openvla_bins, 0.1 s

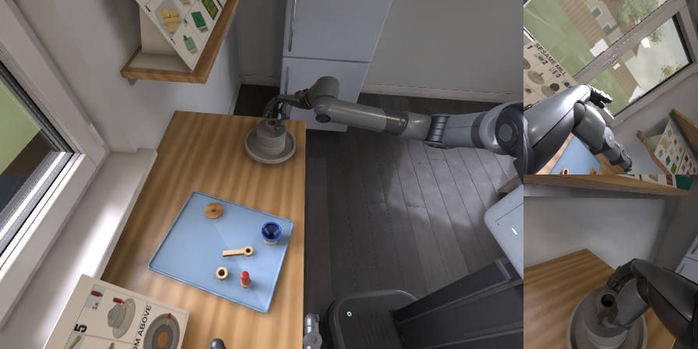R 40 -192 955, -51 70 50, -44 -71 55, 52, tips 17 13 124, 27 81 125, 6 82 125, -13 40 66. L 6 200 326, -24 -80 55, 97 -18 16, 96, tips 17 13 122, 29 -106 124, 6 -107 125, -18 -107 121. Camera 1653, 1 -61 -79

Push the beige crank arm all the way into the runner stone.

127 130 117 130 129 127 119 128 130 128 128 126 128 128 126 128 128 128 128 128 128 128 128 128 128 255 128 128 128 128 128 128 128 128 128 128 128 128
